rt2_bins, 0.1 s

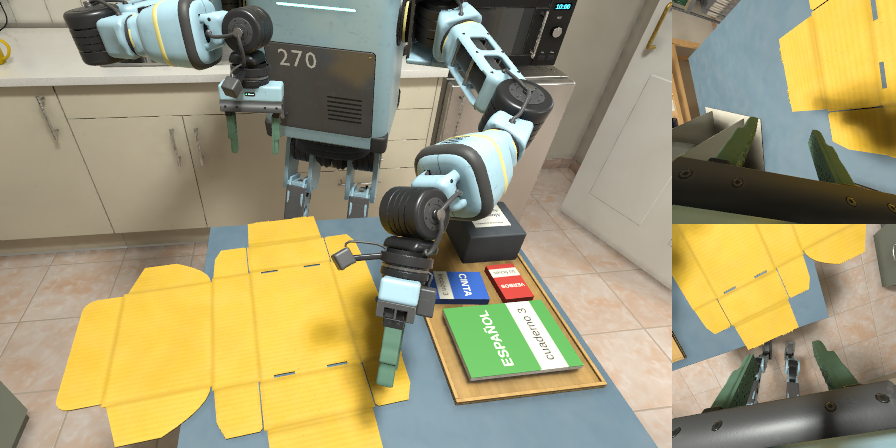R 368 -47 205, 14 2 -99, 28 -96 2, 68. L 714 284 117, 66 3 -75, -75 5 -65, 63. Base. Camera 1023 279 612, -74 -18 -64, -26 97 3

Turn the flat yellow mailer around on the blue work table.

0 147 135 118 128 119 146 145 128 128 125 128 128 128 148 128 128 128
